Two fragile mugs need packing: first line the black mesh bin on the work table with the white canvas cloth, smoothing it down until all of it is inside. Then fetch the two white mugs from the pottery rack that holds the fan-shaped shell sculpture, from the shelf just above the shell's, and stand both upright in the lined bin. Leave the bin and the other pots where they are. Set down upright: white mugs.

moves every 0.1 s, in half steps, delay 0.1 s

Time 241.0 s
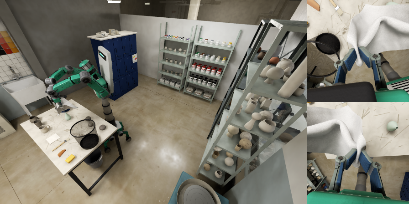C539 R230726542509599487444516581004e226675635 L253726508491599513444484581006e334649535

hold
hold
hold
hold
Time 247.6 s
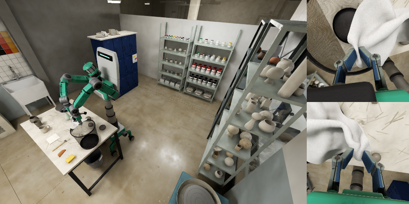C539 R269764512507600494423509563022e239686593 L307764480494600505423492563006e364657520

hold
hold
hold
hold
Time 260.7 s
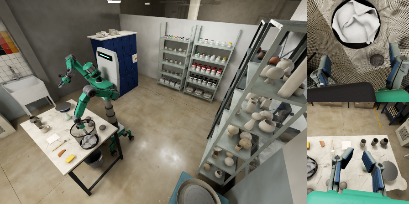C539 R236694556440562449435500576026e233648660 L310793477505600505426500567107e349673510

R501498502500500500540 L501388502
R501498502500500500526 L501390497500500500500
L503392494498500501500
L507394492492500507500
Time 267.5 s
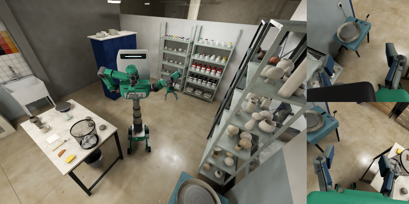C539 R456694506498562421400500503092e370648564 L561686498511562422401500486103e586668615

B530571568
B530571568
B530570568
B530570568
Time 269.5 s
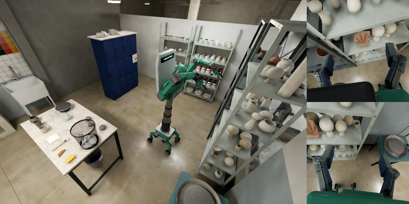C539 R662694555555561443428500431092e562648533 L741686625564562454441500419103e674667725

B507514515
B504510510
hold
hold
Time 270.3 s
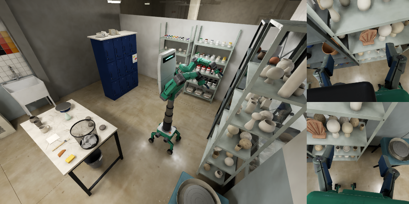C539 R670694560557561446431500428092e573648536 L745686633566562456445500417103e676667733

hold
hold
hold
hold
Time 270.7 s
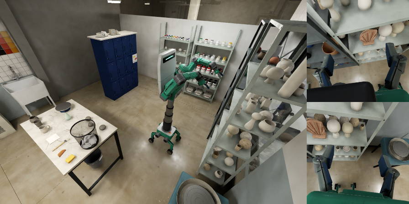C539 R670694561557561445431500428092e574648537 L746686634566562456445500417103e676668734

hold
R487502501500510500500 L522490474495500491500e525510484
R477506504503520501500 L548484450489502483500e549522468
R473508506503524501500 L565486439487502480500e558528461
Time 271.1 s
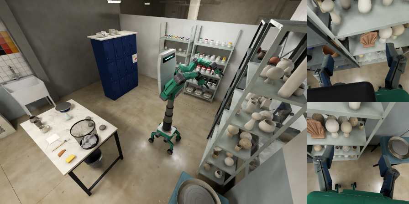C539 R668695562554562443428500431092e574648538 L749685631568558455444500417103e678668732

R475510505501524502500 L566484441486500478500e556528460
R473508506501524502500 L564482442485500476500e545520457
R471508505503524501500 L559480442483502477500
R469508506503524501500 L558480440485502476500
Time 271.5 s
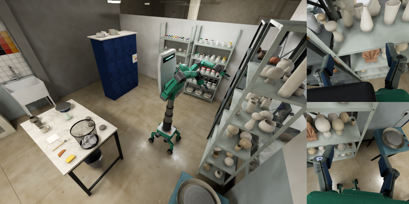C539 R664697563543563435417500445092e576646544 L764683619575543449444500417103e688673724

R471508505501522502500 L553480443486502478500
R480504502501514502500 L532488464
R491500500501506502500 L508492486
L496494500498500497500
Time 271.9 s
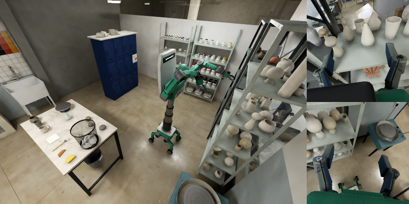C539 R660699563534564431410500456092e576646548 L774681609578531446443500418103e693673714

L494494501
L496496500
hold
hold
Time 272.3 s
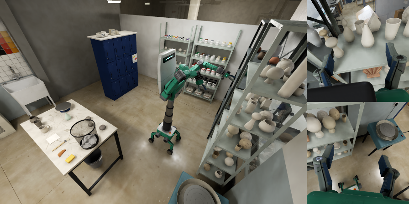C539 R660699564533564431410500456092e577646549 L774680609579529446443500418103e693673714

R498498497 L496496497
L496494497
R496498497
hold
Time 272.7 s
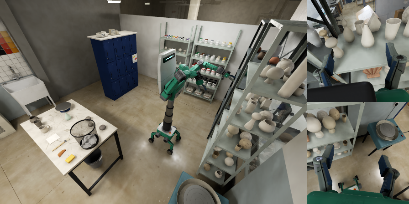C539 R660699564533564431410500456092e577646549 L774680609579529446443500418103e693673714

hold
hold
B504499501
B516495502
B529491504
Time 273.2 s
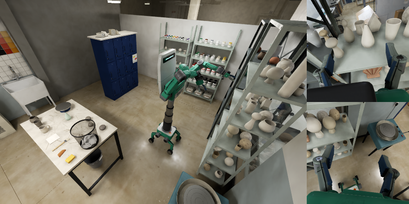C539 R661699563534564431410500456092e577646548 L774680609579529446443500418103e693673713

R504502486 B535488505
B531489504
B520493502
B511498500
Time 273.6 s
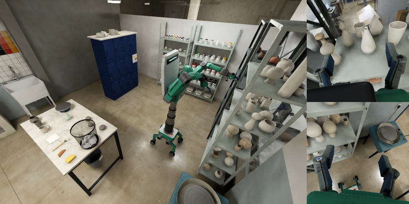C539 R672700551534565432411500455092e586646537 L785681598579530447444500417103e700672703

B512501500
B521502500
B532501500
B543500500
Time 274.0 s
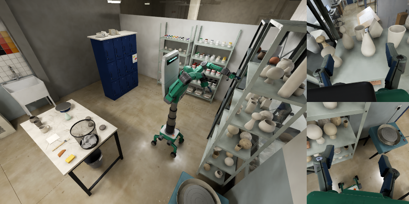C539 R674698550535564431411500455092e592646534 L786678598580528447444500417103e705673701

B552499500
B559499499
B564499499
B567500500
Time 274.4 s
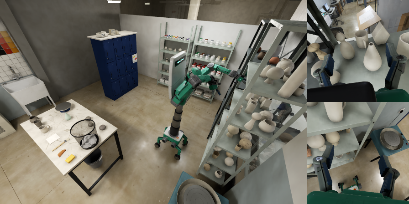C539 R695699536534564431411500455092e609646522 L808680583579529447444500417103e723673688

B569500500
B568500500
B567500500
B563501500
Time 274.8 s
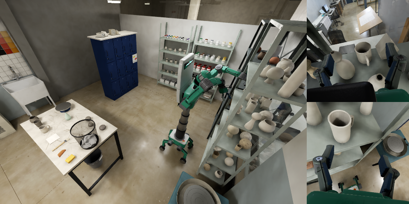C539 R719699520534564432411500455092e633646506 L832680567579530447444500417103e747673673

B557501499
B549500499
B540499500
B531500500
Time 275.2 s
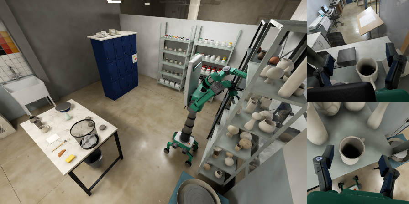C539 R739699508534564432411500455092e653646493 L852680554579530446444500417103e767673660

B520500500
hold
hold
hold
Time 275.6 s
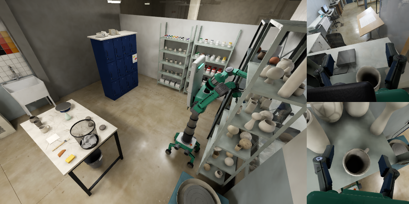C539 R745699503534565432411500455092e660646488 L858680550579530447444500417103e775673655

hold
hold
hold
hold
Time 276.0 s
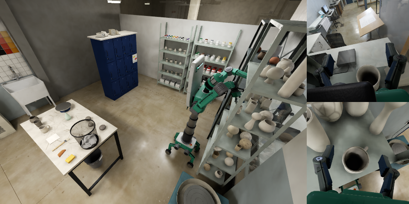C539 R744699504534564431411500455092e660646488 L857680551579529446444500417103e775673655

hold
hold
L498526485510498513500
L502558471517496527500
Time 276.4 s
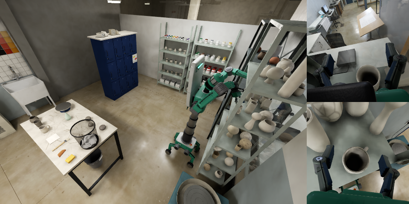C539 R744699504534564431411500455092e660646488 L857680551579530447444500417103e775673655

L496570472522498531500
L487564489523500533500
L476556506521500534500e515512478
L472550516519500531500e515514485
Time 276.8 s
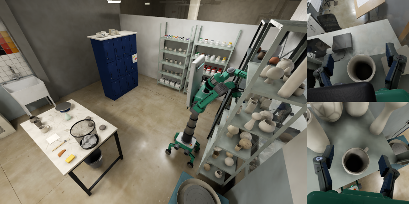C539 R744699503534564432411500455092e660646488 L856695547569556455445500416103e776671646

L480530513512500518500e510510490
hold
L495496498501500502500
R496498497 L496496497
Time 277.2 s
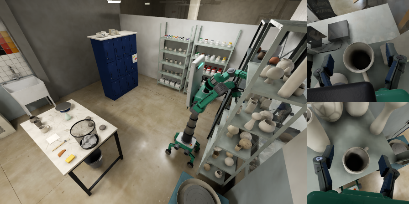C539 R744699504534564431411500455092e660646488 L854701549563566459445500416103e778673644

hold
R495500498503500501500 L497496499501500502492
R496508497512500505500 L508500498503500505500
R498518497522500511500 L518508492507500508500
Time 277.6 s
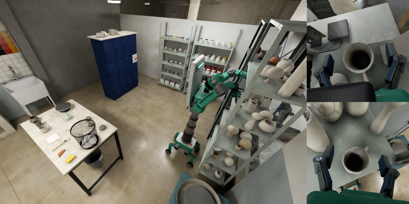C539 R744699504534566433411500455092e661646488 L854701549562568459445500416103e778673644

R499524494526500513500 L514518492510500515500
R499526494526500513500 L501524497515500524500
R495526496527500512500 L492524502517500527500
R495524498528500514500e523526455 L489524504519500526500
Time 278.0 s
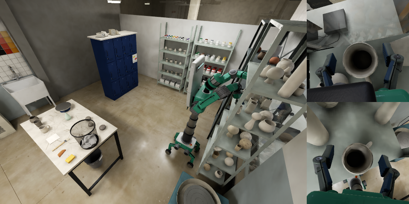C539 R744705503527580446411500455092e663649481 L857706548552578466445500416095e780674637

R495524498528500514500e525530454 L489526504519500526500
R498524497527500512500 L490526503517498527500
R498526497527500512500 L491526505517498527500
R496522497526500513500 L490524503516500525500
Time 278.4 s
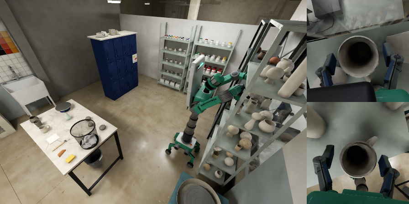C539 R744711503519591463411500455092e666654472 L856712549535591477446500416095e782676627

R495514498517500509500 L492514502511500517500
hold
hold
hold
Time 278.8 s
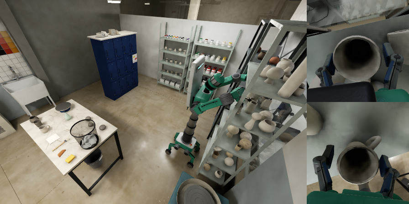C539 R744714502513595473411500455092e668657467 L855715549526595483445500416095e784679620

hold
hold
R496498497500500500460 L496496497500500500460
R496498497500500500460 L495496498500500500460
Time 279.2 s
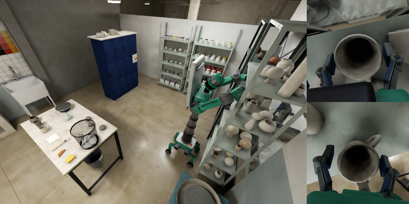C539 R744714502513595472411500455092e668657467 L855715549526595483446500416095e784679620

R495496498500500500460 L494496501500500500460
R496496500
L496496500499500498460
R497498499499500498460 L496496497499500498490
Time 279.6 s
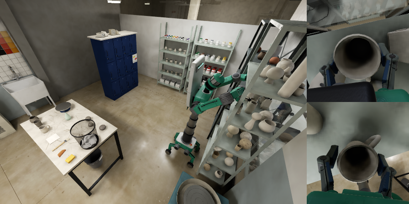C539 R744713502513595472411500455067e668657467 L855715549526595483446500416079e784679620

R497498499501500497490 L496496500500500500490
R496498500500500500490 L496496500502500499490
R495498498500500500490
hold
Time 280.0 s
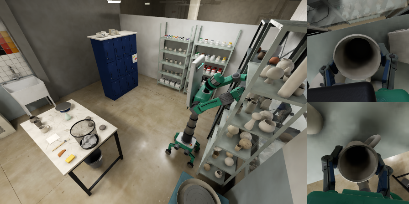C539 R744713502514595472411500455064e668657467 L855715549526595483446500416078e783679620

L496496500500500500500
R497498499
hold
hold
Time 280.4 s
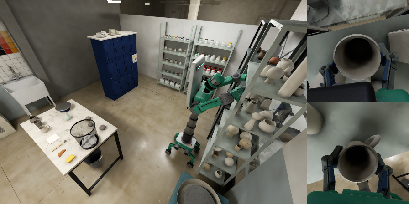C539 R744713502514595472411500455064e667657467 L855715549526595483446500416078e783679620

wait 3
R494498501 L493496499
hold
hold
R495498498 L494496501
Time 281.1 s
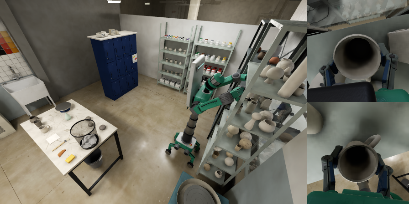C539 R744713503514595472411500455064e667657468 L855715549526595483446500416078e783679620

hold
L494492501499500498500
R495494498496500497500 L496476500493500488500
R495488498491500496500 L497460499485500476500e495488544
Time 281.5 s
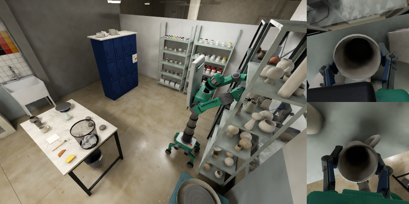C539 R744713502514595472411500455064e667657467 L855714550527595482446500416078e783678621

R496484500490500494500 L497460502481500469500e494490558
R497484502489500492500 L497470504480502468500
R497484499489500492500e503496510 L497478502479502470500
R496484497488500495500 L496474500480504472500
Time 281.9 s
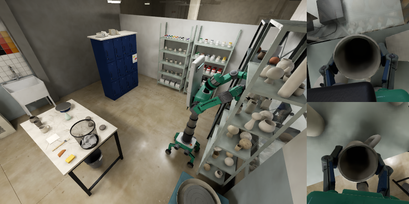C539 R744711502518592465411500455064e666655470 L856708550547583470445501416078e781675633

R496486497489500497500 L493460499482504471500
R495486498490500494500 L491446500482504471500
R495484498489500492500 L490438506479502470500
R495484498490500494500 L492438511479500470500e488500541
